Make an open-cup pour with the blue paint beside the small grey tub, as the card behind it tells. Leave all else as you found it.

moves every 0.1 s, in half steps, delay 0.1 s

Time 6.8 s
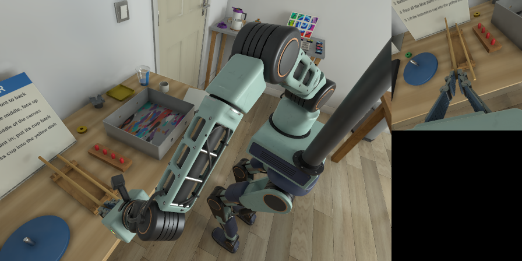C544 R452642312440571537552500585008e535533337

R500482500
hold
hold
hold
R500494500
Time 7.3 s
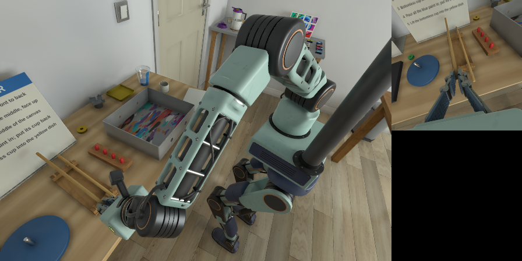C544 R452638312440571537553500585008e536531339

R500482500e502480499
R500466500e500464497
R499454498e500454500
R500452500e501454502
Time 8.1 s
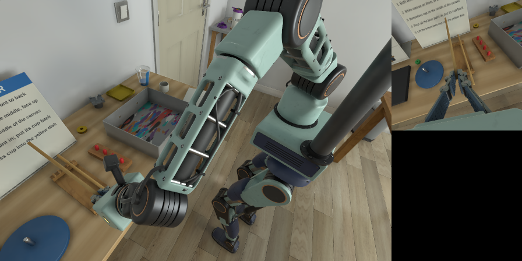C544 R452625312440571537553500585008e536517339

hold
R500496500
hold
hold
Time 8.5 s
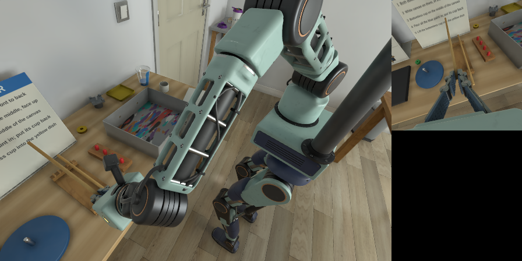C544 R452625312440571537553500585008e536517338

B500498501
B501494503
B501489506
B501484508
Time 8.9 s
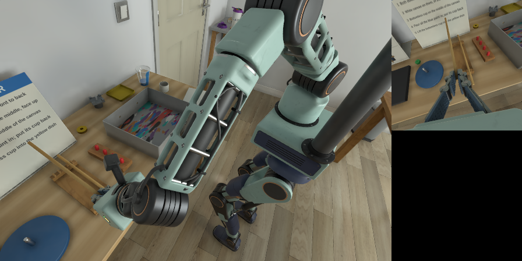C544 R452625312440571537552500585008e537517339

B501480510
B502477512
B503474514
B503471515
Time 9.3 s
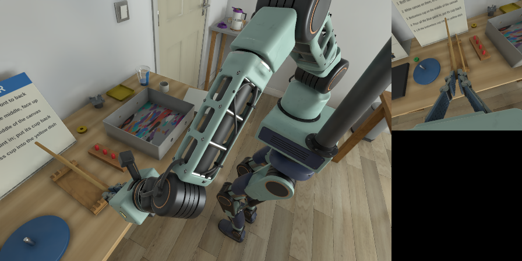C544 R461625315439571535549500587008e545517345

B503467517
B503465518
B504464519
B504463520
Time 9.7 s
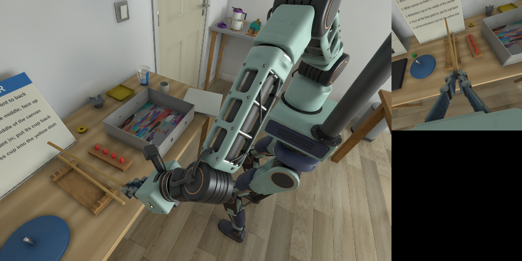C544 R472625320437571532545500589008e555517355

B504462520
B503462519
B503463519
B504465519
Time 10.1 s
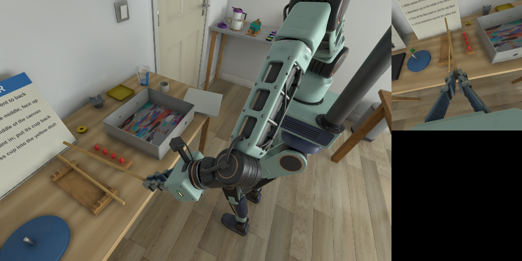C544 R485625326435571528539500592008e566517365

B504466519
B503468517
B502470515
B502473514
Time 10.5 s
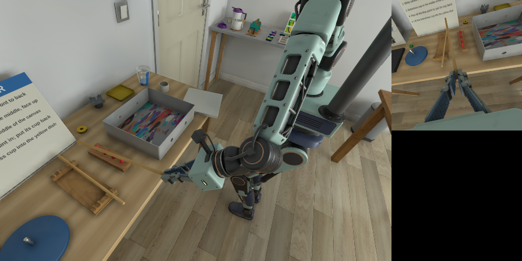C544 R497625331434571524534500594008e575517375

B502477512
B502481510
B502485508
B501489506
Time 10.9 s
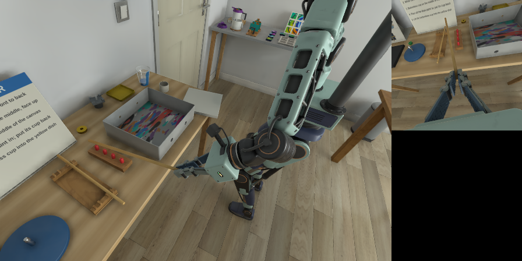C544 R504625336433571522531500595008e580517381

B500494503
hold
hold
hold
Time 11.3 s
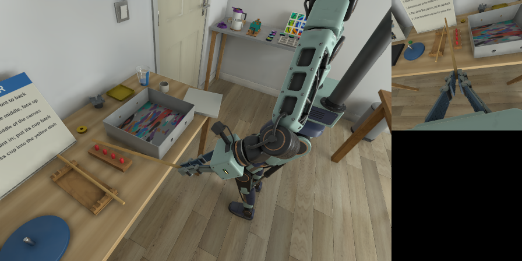C544 R506625337433571521530500595008e581517383

hold
R511486522499500498500
R523472546498502494500
R532460570498504491500
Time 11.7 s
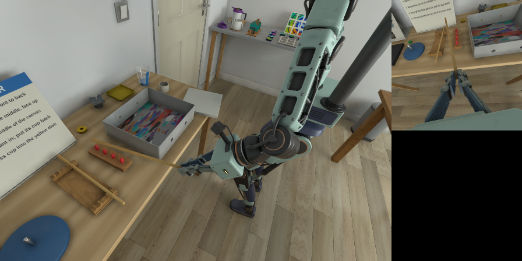C544 R507623339433572521530500595008e582512386

R536456577498504491500
R539454582498504491500
R543452586498504488500
R542456590498506488500
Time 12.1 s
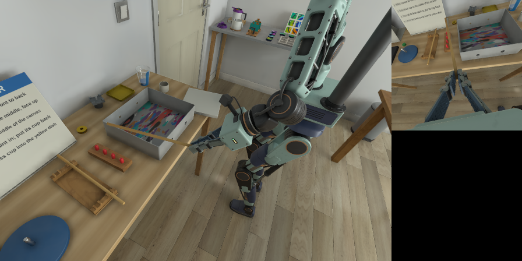C544 R515613356438576520532501595008e588496401

R543458592499506490500
R543460589498506491500
R542462590498506491500
R541468596499506493500
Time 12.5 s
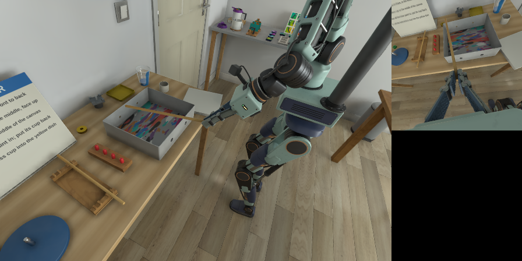C544 R523605373444580520535501594008e595486412

R538476599501506494500
R531492599502508496500
R518510600503508500500
R492540585505508506500
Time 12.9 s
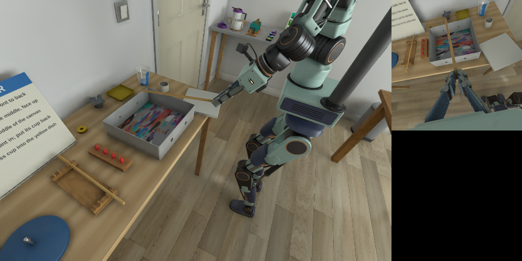C544 R532600397448582522540500592008e608478427

R470564564506508510500
R451578541507506515500
R442580525508504516500
R442576512507502515500
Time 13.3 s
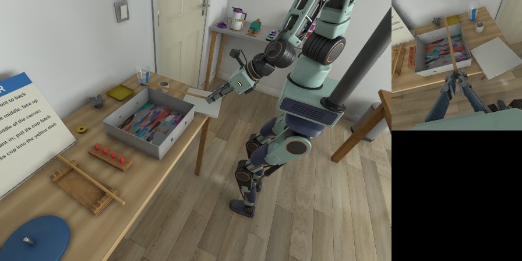C544 R526612409444578528544500590008e598482422

R449568504505502512500
R470556499502500509500
R487544497
R495524497
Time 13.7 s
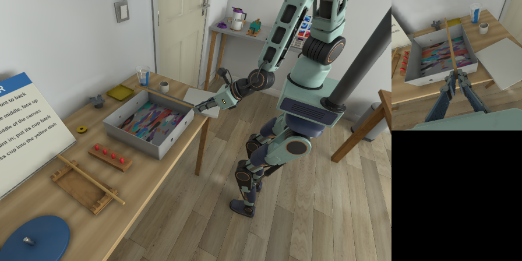C544 R516627411438572532546499589008e582494412

R497508497
hold
hold
R500500500
hold
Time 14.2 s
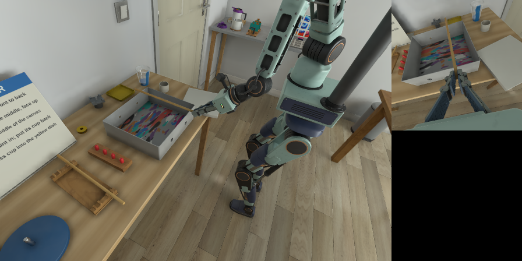C544 R516630411437571532545500589008e579497410

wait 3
R486518502502500499500
R474536503500500497500
R477538504500500497500
R487528503
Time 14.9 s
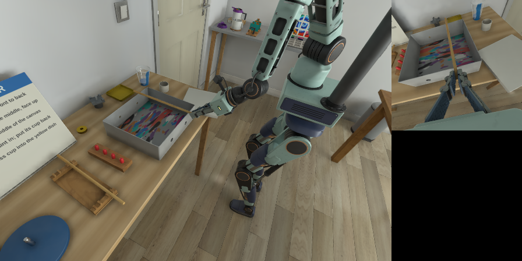C544 R513634411438572532545499589008e576500409

R496514501500500500500
R498506501499500498500
hold
hold
